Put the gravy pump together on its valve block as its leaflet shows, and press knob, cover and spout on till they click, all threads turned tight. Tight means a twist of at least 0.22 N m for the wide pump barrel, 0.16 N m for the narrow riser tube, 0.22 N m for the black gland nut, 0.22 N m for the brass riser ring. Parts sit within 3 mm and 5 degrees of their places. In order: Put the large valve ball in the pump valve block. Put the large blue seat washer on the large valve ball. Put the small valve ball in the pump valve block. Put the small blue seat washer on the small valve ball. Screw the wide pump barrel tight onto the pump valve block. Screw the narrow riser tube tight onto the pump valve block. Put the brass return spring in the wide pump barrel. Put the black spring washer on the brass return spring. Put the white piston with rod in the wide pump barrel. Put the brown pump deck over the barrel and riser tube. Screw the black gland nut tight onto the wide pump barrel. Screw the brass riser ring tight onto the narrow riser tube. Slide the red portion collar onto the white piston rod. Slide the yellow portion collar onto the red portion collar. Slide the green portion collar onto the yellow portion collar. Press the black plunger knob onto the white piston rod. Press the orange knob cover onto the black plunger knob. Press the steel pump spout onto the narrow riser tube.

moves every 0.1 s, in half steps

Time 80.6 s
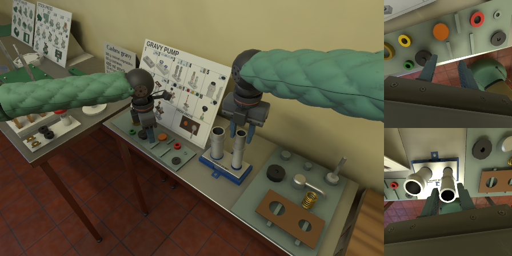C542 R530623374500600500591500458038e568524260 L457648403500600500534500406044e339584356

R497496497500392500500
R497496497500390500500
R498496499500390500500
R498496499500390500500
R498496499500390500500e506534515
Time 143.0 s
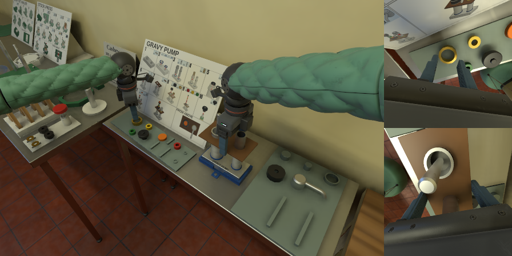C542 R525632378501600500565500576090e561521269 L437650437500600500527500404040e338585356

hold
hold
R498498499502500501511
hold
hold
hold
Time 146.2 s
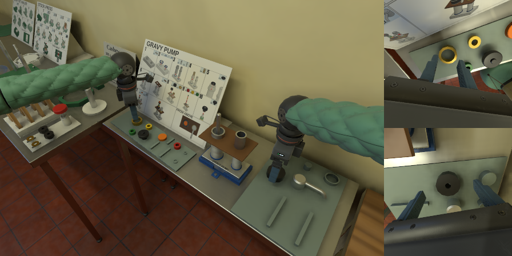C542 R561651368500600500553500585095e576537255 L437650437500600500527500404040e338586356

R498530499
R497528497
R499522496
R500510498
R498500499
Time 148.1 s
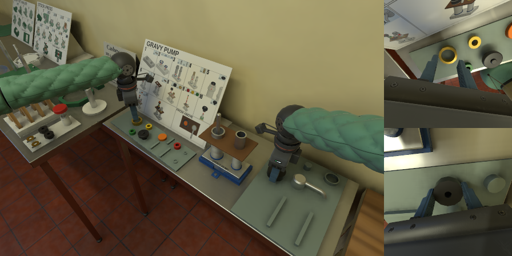C542 R561657368500600500554500584054e575539257 L437650437500600500527500404040e338586356

R497444497
R497430497
R498410499
R498394499
R492384502
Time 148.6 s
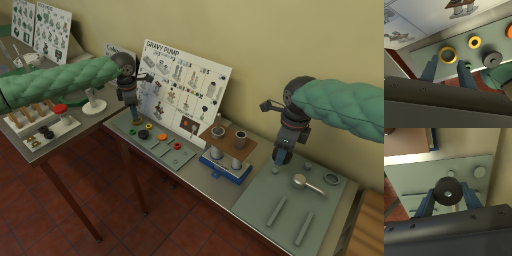C542 R560634368499600500554500584054e576532250 L437650437500600500527500404040e337586356

R481390505500500498500
R460398514
R438412523
R419430530500498500500
R408450535
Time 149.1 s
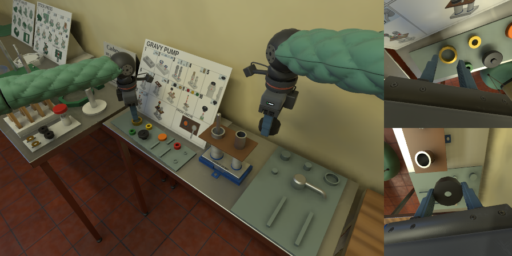C542 R545611374500600500553500585054e570520252 L436650437500600500527500404040e338586356

R400464537
R396472538
R400476537
R407478533
R430484523
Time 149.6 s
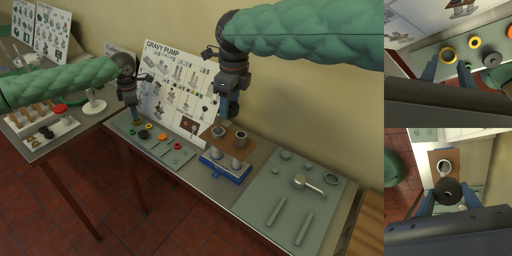C542 R519605385500600500553500585054e557512267 L437650437500600500527500404040e338586356

R450486516
R477490508
hold
hold
R497504497500498500500
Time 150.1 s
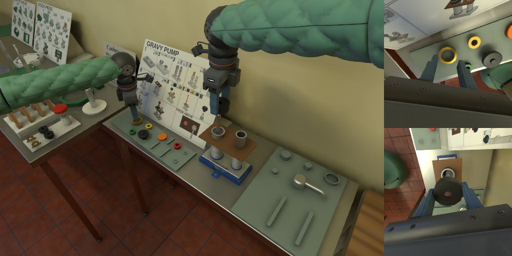C542 R515604387500600500553500585054e554511270 L437650437500600500527500404040e338585356

R495514497
R497518497
R497516497
R498514499
R498514499
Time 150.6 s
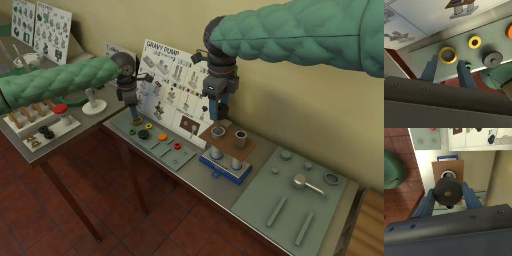C542 R514609387500600500552500585054e554513271 L437650437500600500527500404040e338586356

hold
R497500497
R497496497
hold
R500498498
R500514498
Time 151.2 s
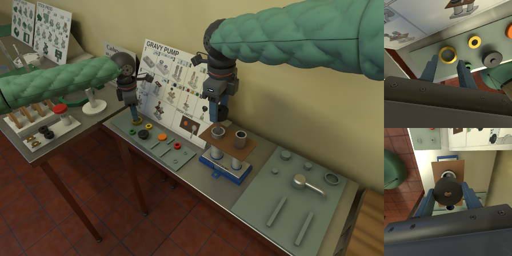C542 R515611387500600500552500585054e555513272 L437650437500600500527500404040e338585356

R498534499
R498550499
R498556499
R498548499
R498534499
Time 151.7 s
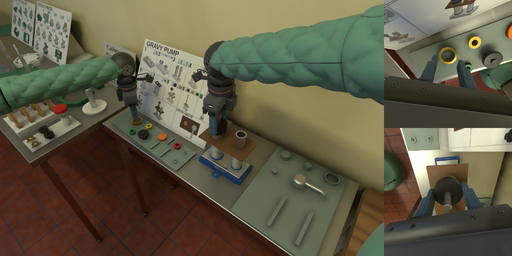C542 R515624387500600500552500585054e555518276 L437650437500600500527500404040e338586356

R498524499
R497516497
R497510497
hold
hold
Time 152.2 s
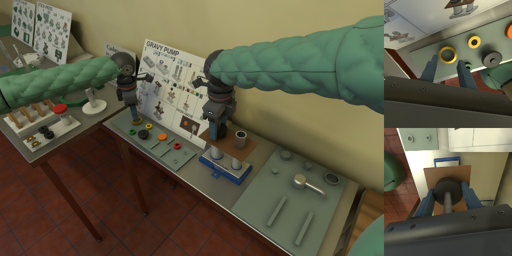C542 R515628387500600500552500585054e555520277 L437650437500600500527500404040e338585356

R498504499502530500500
R498504499502564500500e475490525
R498504499500588500500
R498504499500602500500
R498504499502608500500
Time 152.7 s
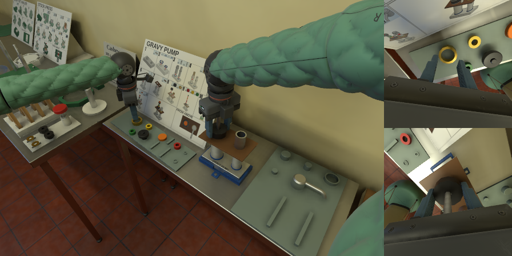C542 R515628387500600500592500540054e550514278 L437650437500600500527500404040e338586356

R497504497500610500500e454474530
R497502497500610500500e458482531
R495502497500608498500e479504526
R497502497500612500500e493516522
R497502497500610500500e493518522
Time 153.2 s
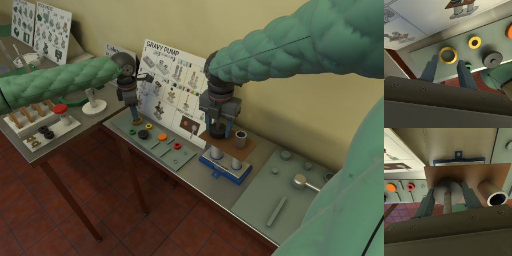C542 R515628387500600500581500442054e544507280 L437650437500600500527500404040e338585356

R495502497500612500500e493518522
R495502497500610500500e497520521
R496502499500610500500e497520521
R496502499500610500500e495522522
R496502499500612500500e495520522
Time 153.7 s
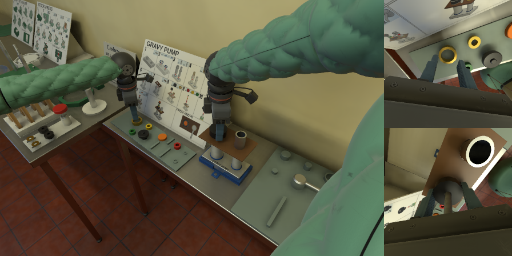C542 R515628387500600500489500401054e544507280 L437650437500600500527500404040e338586356

R496502499500606500500e499522521
R496502499500594500500e512536518
R496502499500574500500e526550512
R496502499500542500500
Re503526520
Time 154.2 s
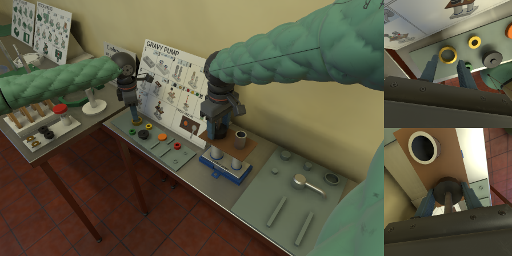C542 R515628387500600500426500433054e547511279 L437650437500600500527500404040e338586356

R494502499500504500500
hold
hold
R496502499500500500510
hold
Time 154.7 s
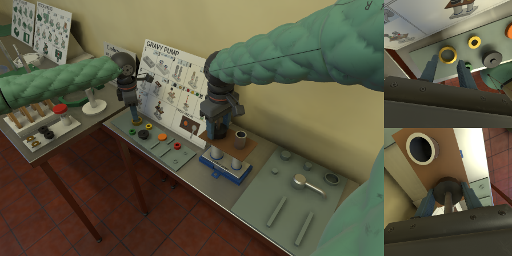C542 R515628387500600500424500435055e548512279 L437650437500600500527500404040e338585356

hold
hold
R499494496500496500500
R499494496500476500500
R500494498500450500500
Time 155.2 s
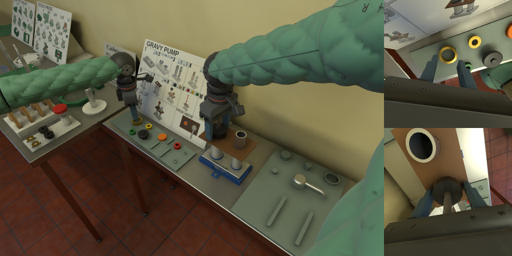C542 R515629387500600500429500430064e549513279 L437650437500600500527500404040e338585356

R498496499500422500500
R498498499500404500500
R498498499500394500500
R498496499500392500500
R498496499500392500500
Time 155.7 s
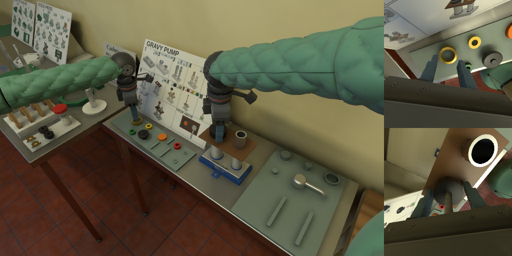C542 R515629387500600500502500400064e556521277 L437650437500600500527500404040e338585356

R497496497500392500500
R497496497500392500500e515550513
R498496499500392500500
R500496500500394500500
R498496499500392500500
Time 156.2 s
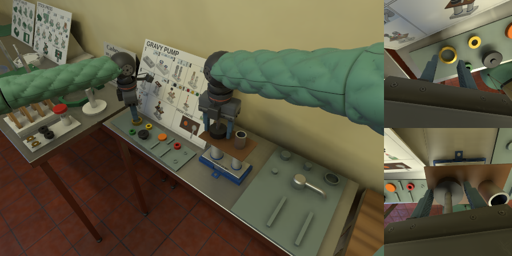C542 R515629387500600500587500451064e561530275 L437650437500600500527500404040e338585356

R495496497500392500500
R497498497500390500500e504536516
R500498498500390500500
R500496498500392500500e502534516
R498496499500390498500
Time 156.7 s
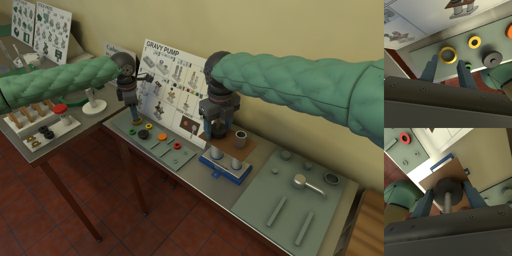C542 R515629387500600500581500559064e564536275 L437650437500600500527500404040e338585356

R498496499500392500500e500532516
R498496499500394500500
R499498496500396500500
R495496497500412500500e484494520
R496498499500436500500e471468524
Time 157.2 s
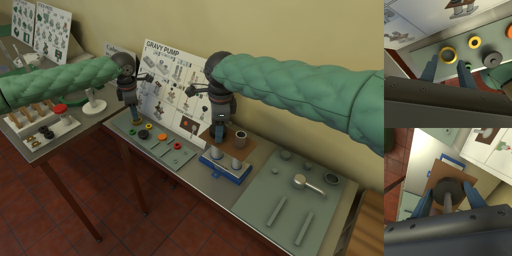C542 R515629387500600500497500600064e565538275 L437650437500600500527500404040e338585356

R496492499502466500500
hold
hold
hold
R500498498
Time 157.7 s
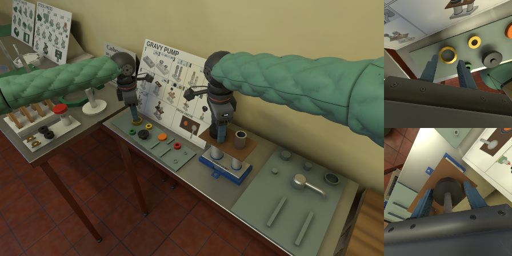C542 R515629387500600500482500598064e564535275 L437650437500600500527500404040e338585356

hold
R498496499500500498460
R498496499500500498460
R498496499500500500460
R498496499500500500490
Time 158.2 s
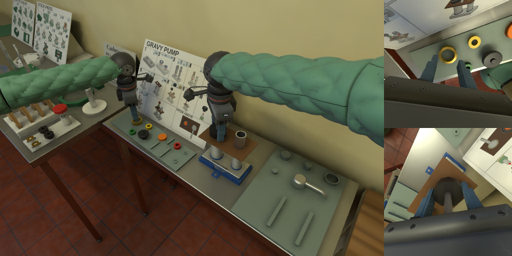C542 R515629387500600500482500598054e563535275 L437650437500600500527500404040e338585356

R498496499500512500490
R498496499500532500490
R498496499500556500500
R498496499500584500500
R498496499500602500500
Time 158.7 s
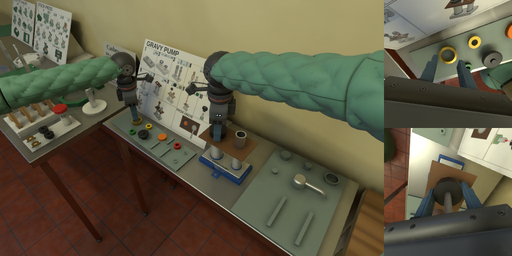C542 R515629387500600500525500597054e562531275 L437650437500600500527500404040e338586356

R498496499500608500500
R498496499500610500500
R498496499500608500500
R498496499502610500500
R498496499502606500500
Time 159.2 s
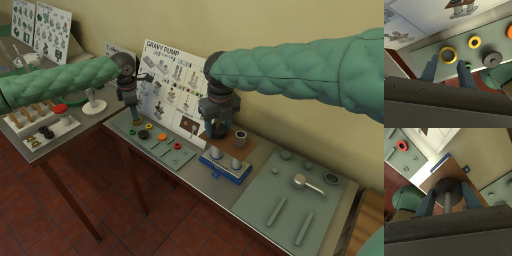C542 R515629387500600500593500537054e557523277 L437650437500600500527500404040e338586356

R498496499500608500500
R497496497500610500500
R497496497502606500500
R497496497500608500500
R495496497500610500500
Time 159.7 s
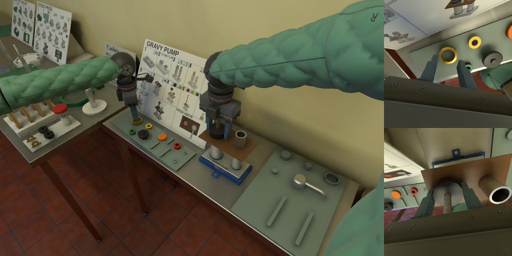C542 R515629387500600500579500439054e549514279 L437650437500600500527500404040e338586356

R496496499500608498500
R496494499500608500500e466488529
R496494499500606498500e483504523
R497494497500610498500e493514520
R498494499500608500500e495516520
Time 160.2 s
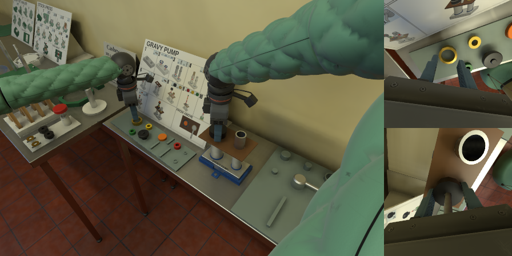C542 R515629387500600500477500403054e544508280 L437650437500600500527500404040e338585356

R496494499500596500500e500524518
R496494499500570500500e514538515
R496494499500540500500e518540514
R496494499500516500500
R496494499500504500500
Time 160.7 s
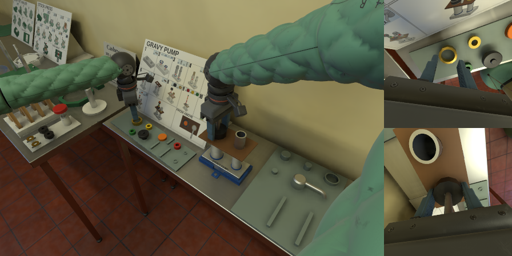C542 R515629387500600500428500430054e547511279 L437650437500600500527500404040e338585356

hold
hold
R496494499500498500510
hold
hold
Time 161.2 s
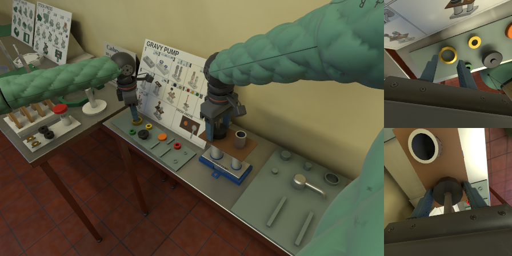C542 R515629387500600500428500431064e547511279 L437650437500600500527500404040e338585356

hold
R500496498500488500500
R500496498500464500500
R500498498500436500500
R500498498500410500500
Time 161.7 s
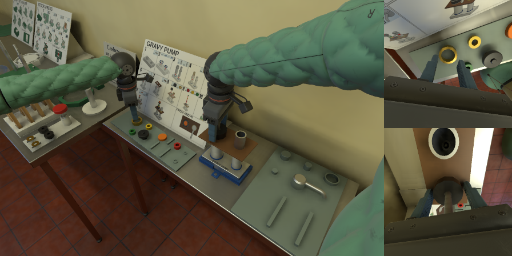C542 R515629387500600500458500409064e550514278 L437650437500600500527500404040e338585356

R498496499500396500500
R497496497500394500500
R497496497500394500500
R498496499500392500500
R498496499500390500500
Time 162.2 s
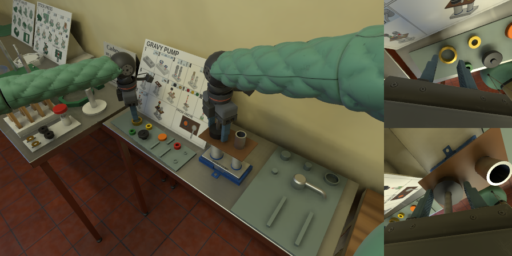C542 R515629387500600500547500412064e557523277 L437650437500600500527500404040e338585356

R498496499500390500500
R497498497500392500500e512546514
R498496499500394500500
R500496498500390500500
R496494499502390500500
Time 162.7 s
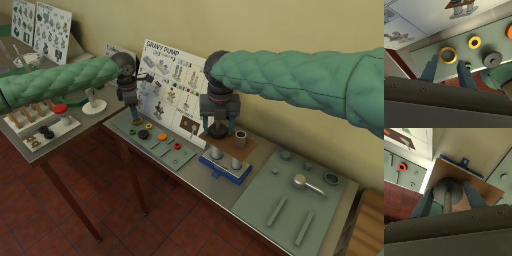C542 R515629387500600500600500506064e562531275 L437650437500600500527500404040e338585356

R497498497500392500500
R499496496500390500500e506538515
R498496499500392500500
R498498499500390500500
R498496499500392500500e500532516
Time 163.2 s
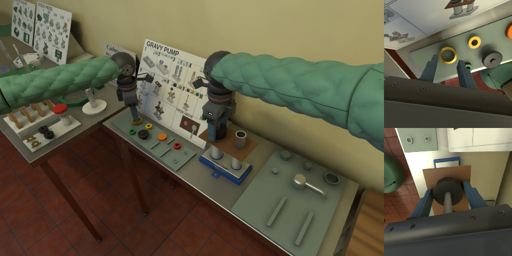C542 R515629387500600500545500590064e565537275 L437650437500600500527500404040e338585356

R498496499500390500500
R500498498502404500500e494514516
R498496499502426500500e476476520
R497496497500450498500e471466524
R496492499500480498500
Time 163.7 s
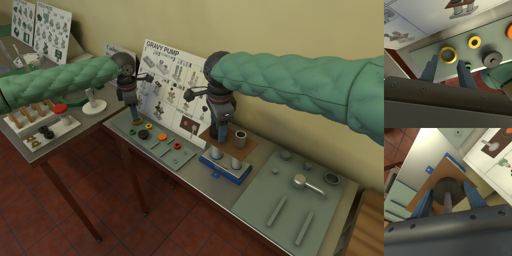C542 R515629387500600500476500597064e563534275 L436650437500600500527500404040e338585356

R498496499500496500500
hold
hold
hold
hold
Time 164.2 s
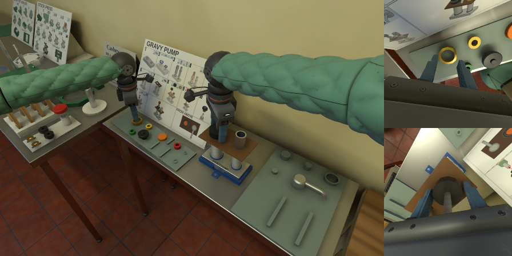C542 R515629387500600500476500597064e563534275 L437650437500600500527500404040e338585356

R495494497
hold
hold
hold
R497498497500500500460
R497496497500500500460
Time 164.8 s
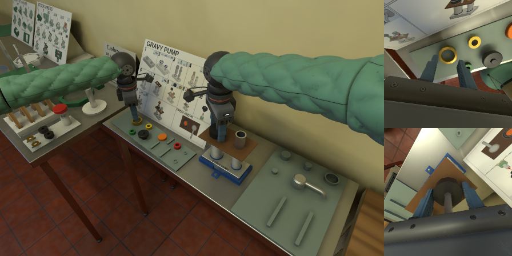C542 R514629387500600500476500597054e563534275 L437650437500600500527500404040e338585356

R498496499500500500460
R498496499500500500490
R498496499500514500490
R498496499500536500490
R498496499500562500500
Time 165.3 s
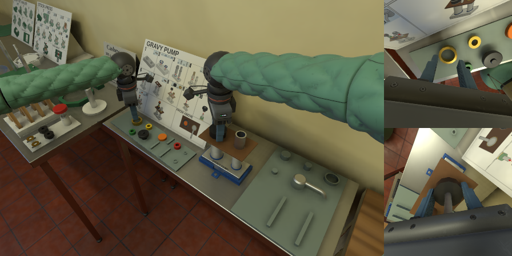C542 R514629387500600500495500600054e563533275 L437650437500600500527500404040e338585356

R498496499500590500500
R500496498500604500500
R499496496500608500500
R497496497500606500500
R497496497500608500500
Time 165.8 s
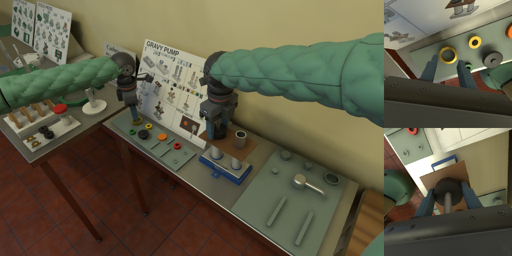C542 R514629387500600500574500567054e559526276 L437650437500600500527500404040e338585356

R497494495500610500500
R497494495500608500500
R497494495500610498500
R497494495500608500500
R495494495500610500500
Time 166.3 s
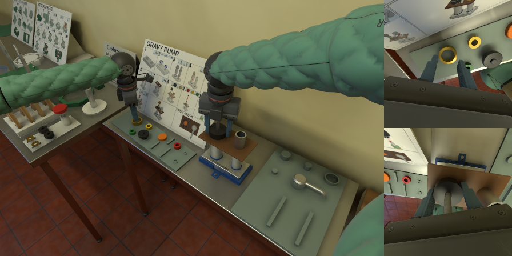C542 R515629387500600500595500468054e552516278 L437650437500600500527500404040e338585356

R495494495500606500500
R495494495500606500500
R495494495500608500500
R495494497500608500500e474498527
R493494498500608500500e489514523
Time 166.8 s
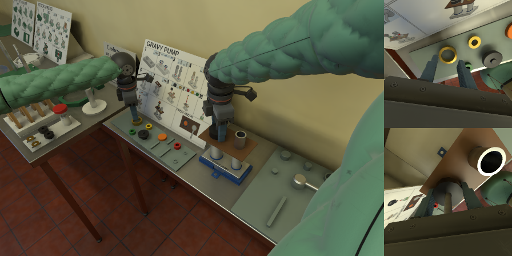C542 R515629387500600500511500401054e544507280 L437650437500600500527500404040e338585356

R495494497500608500500e495518520
R493494498500608500500e495520522
R494494499500596500500e506528517
R494494499500574500500e524546513
R494494499500548500500e526550512
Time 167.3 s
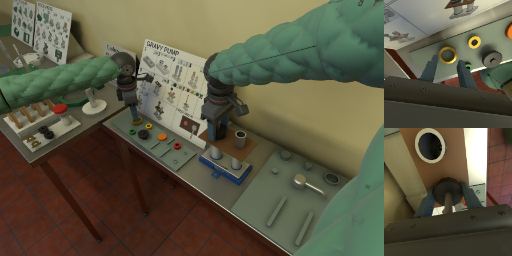C542 R515629386500600500432500427054e546510279 L437650437500600500527500404040e338585356

R494494499500522500500
hold
hold
hold
R494494501500498500510
hold
